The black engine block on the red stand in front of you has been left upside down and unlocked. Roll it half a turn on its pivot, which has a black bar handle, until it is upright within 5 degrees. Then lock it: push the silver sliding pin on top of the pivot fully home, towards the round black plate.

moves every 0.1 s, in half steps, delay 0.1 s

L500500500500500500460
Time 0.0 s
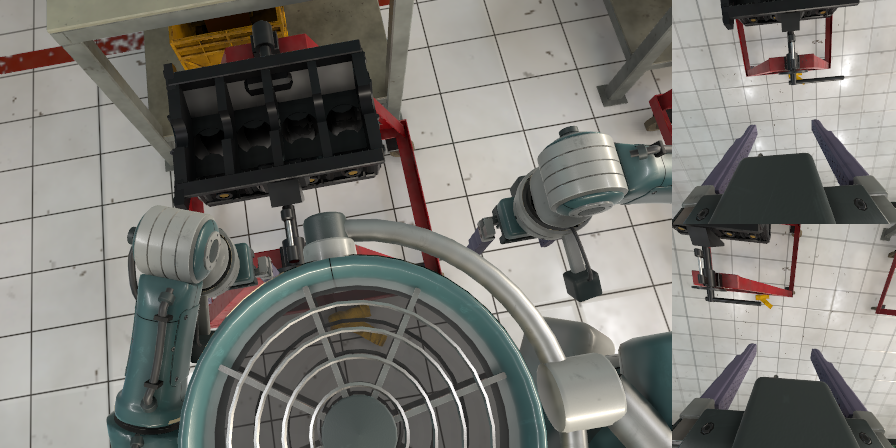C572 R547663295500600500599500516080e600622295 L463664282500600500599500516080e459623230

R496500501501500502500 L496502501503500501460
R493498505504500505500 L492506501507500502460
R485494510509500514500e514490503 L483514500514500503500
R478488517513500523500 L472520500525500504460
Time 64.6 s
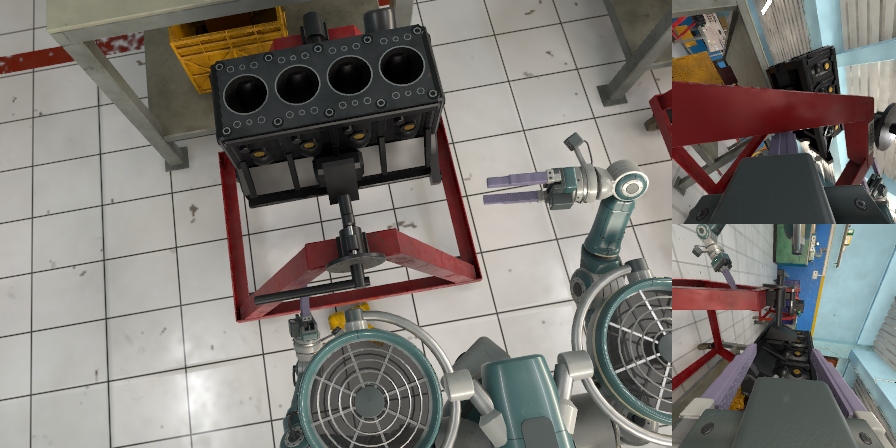C572 R558729338401514498486401500080e612758298 L463800315496452587529416455000e466790222

L395496483499492499500
L398496482
L405496484500492497500
L415496485
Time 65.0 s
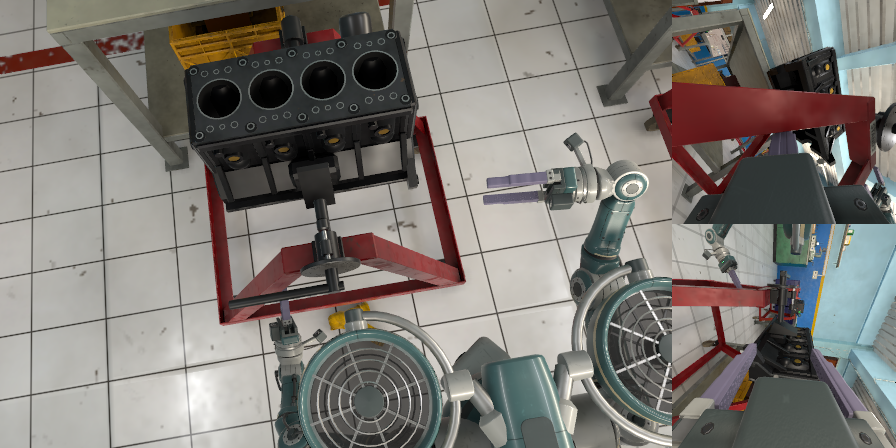C572 R558729338401513498487401500080e612759298 L451800313494452587531416456000e466789223

L426496487499494499500
L439496489
L450496491500496497500
L460496492501496499500
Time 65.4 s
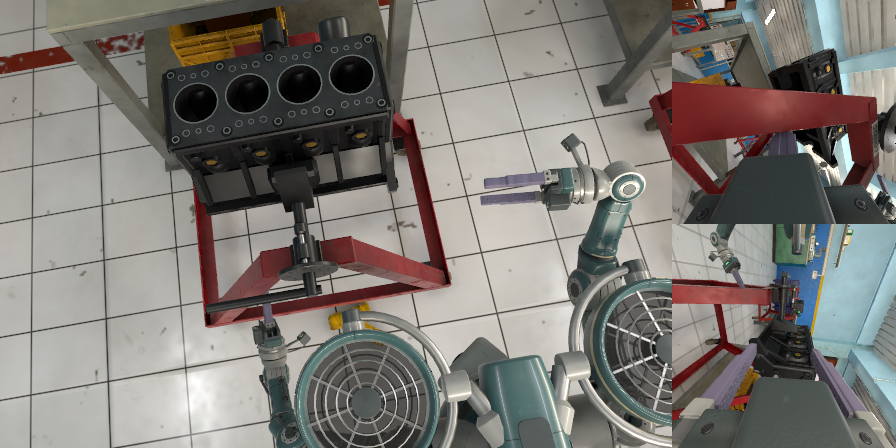C572 R557729338401513498487401500080e612758298 L441800311492452588531415457000e466790224

L469496492
L476496493
hold
hold
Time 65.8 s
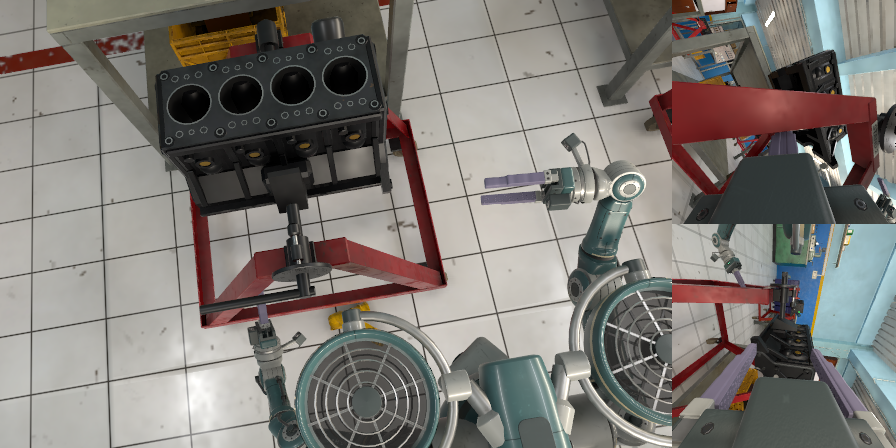C572 R557729338401513498487401500080e612758298 L440800311492452587531416456000e466791225

L489496495
L500498494
L522500485
L546504472500498500540
L564512459499500499540
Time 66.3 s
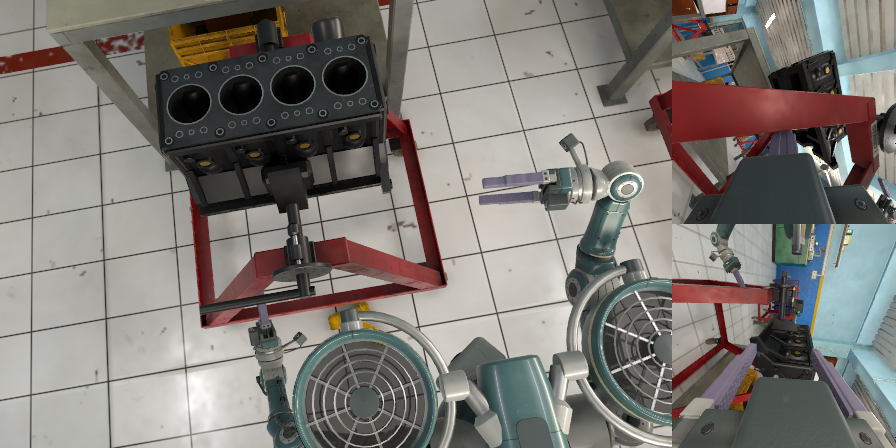C572 R556729338401513498487401500080e612758298 L442800309491452587532416457000e465789221

L568514449500500500540
L558514445500500500540
R499500501 L544512448501500501540
L529508461501502501540
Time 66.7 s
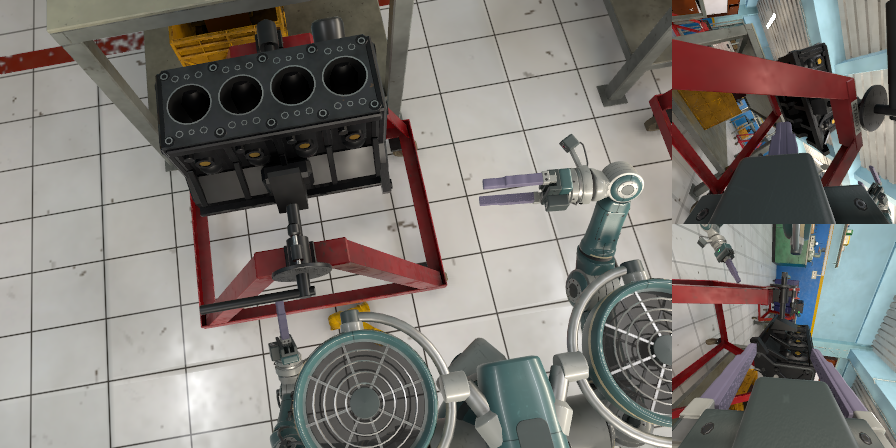C572 R556729338401513498487401500080e612758298 L454803299490453588531415458000e464785215

L519504474501502501540
L510502487500500500540
L504500496500500500540
L500500500500500500540
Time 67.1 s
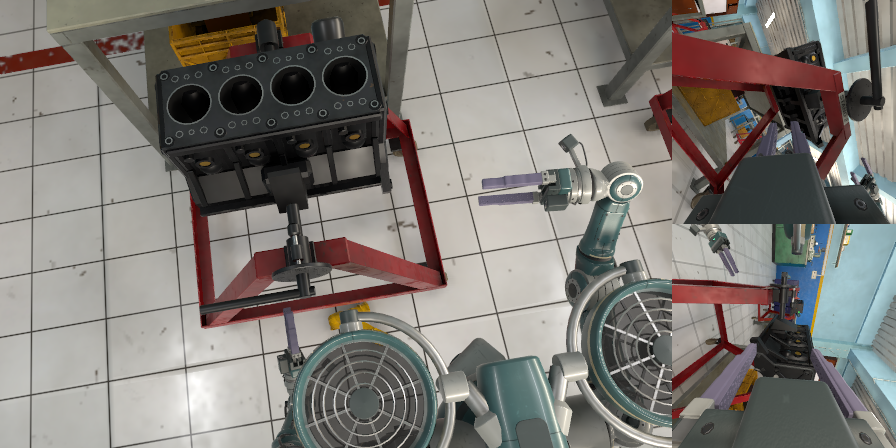C572 R556729338401513498487401500080e612758298 L457804295490453587532415458028e464784214

L500500500501500499540
L500500500501500499538
hold
hold
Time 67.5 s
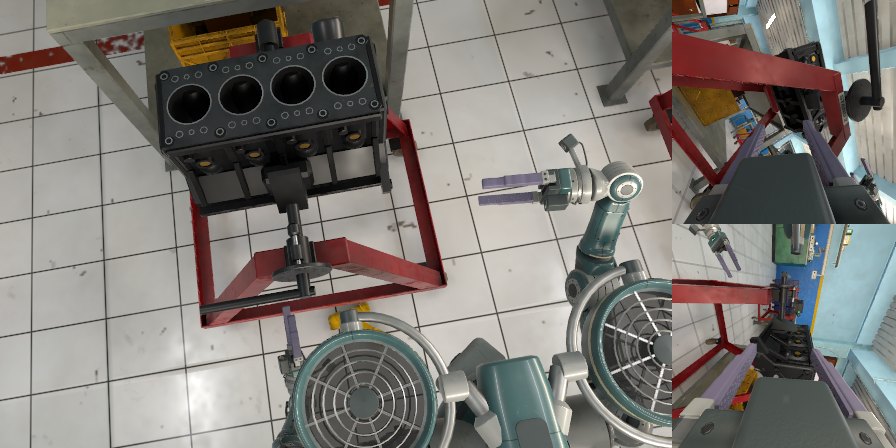C572 R556729338401513498487401500080e612758298 L457804295490452587531415457064e464785214

hold
hold
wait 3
L497500500
L496500502
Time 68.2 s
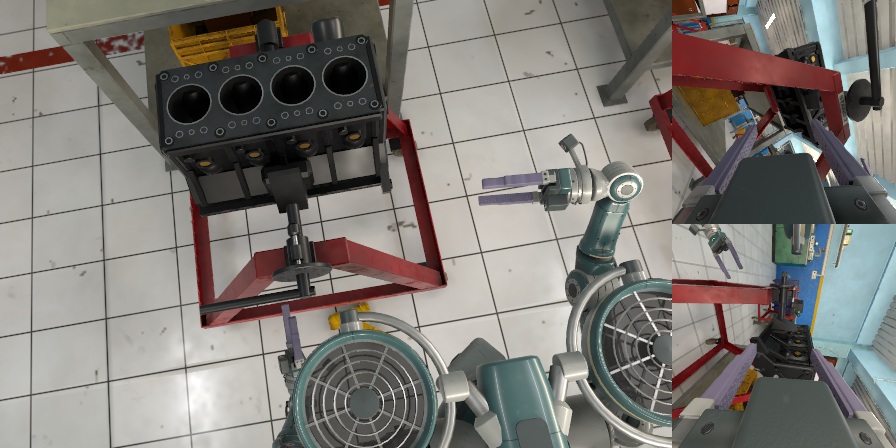C572 R556729338401513498487401500080e612758298 L458804295490452587531415457080e464785214

hold
hold
hold
hold
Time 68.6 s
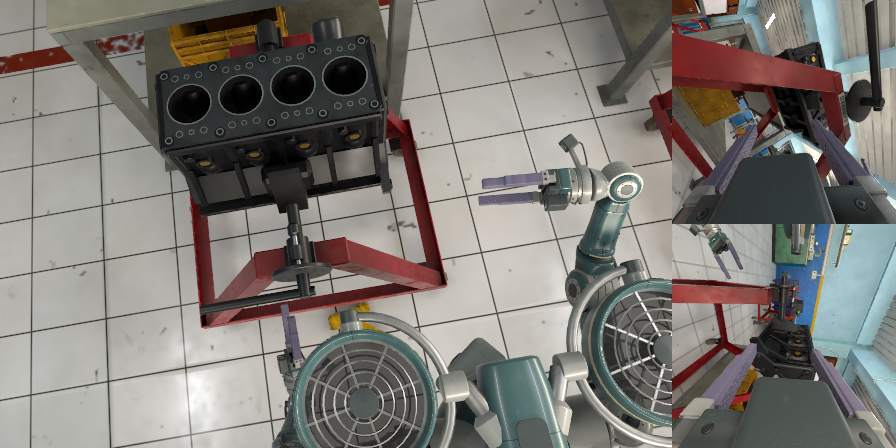C572 R556729338401513498487401500080e612758298 L457804295490452587531415457080e464785214

hold
hold
hold
hold
